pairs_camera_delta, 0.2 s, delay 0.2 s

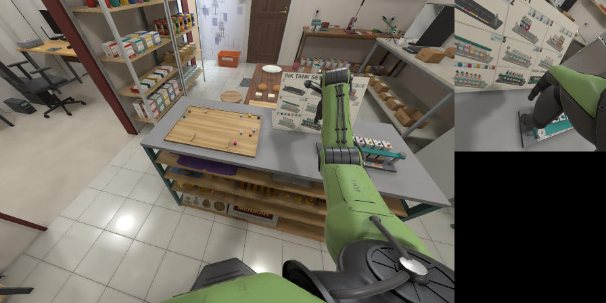R 421 -149 696, -2 72 69, 76 -44 48, 18, tips 15 23 124, 15 70 125, 7 43 72, -10 40 66. Base. Camera 584, 0 -66 -75

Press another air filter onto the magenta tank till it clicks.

position x=-113 y=-7 z=+37 rotation rx=-1.9 ry=-12.6 rz=-11.1 grip=+1 thumb thumb_x=+0 thumb_y=+0 thumb_z=+0 index index_x=+0 index_y=+0 index_z=+0 middle middle_x=+0 middle_y=+0 middle_z=+2 ring ring_x=+0 ring_y=+0 ring_z=+0 | base forward=+0 left=+0 turn_left=+0.0
